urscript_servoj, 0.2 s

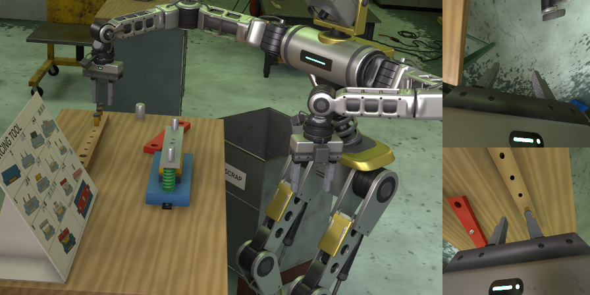R joints 106 64 -116 66 -79 82 -38, 481 -499 123, 0 0 -100, 62 -79 -1, 38. L joints 111 67 -111 118 -84 84 -66, 380 280 142, 0 0 -100, -90 44 0, 68. Torso joints 382. Base. Camera 1493 1271 833, -60 -71 -38, -78 62 7
servoj([1.8427, 1.1088, -2.0240, 1.1528, -1.3703, 1.4338, -0.6633]) # right
rq_move(167) # right
servoj([1.9337, 1.1608, -1.9458, 2.0670, -1.4670, 1.4652, -1.1494]) # left
rq_move(97) # left
set_torso([0.382])
set_base([0.000, 0.000, 0.0000])

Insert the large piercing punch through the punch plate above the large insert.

servoj([1.8120, 1.0898, -2.0619, 1.0316, -1.3353, 1.3968, -0.7542]) # right
servoj([1.9362, 1.1605, -1.9444, 2.0660, -1.4641, 1.4684, -1.1501]) # left
set_torso([0.381])
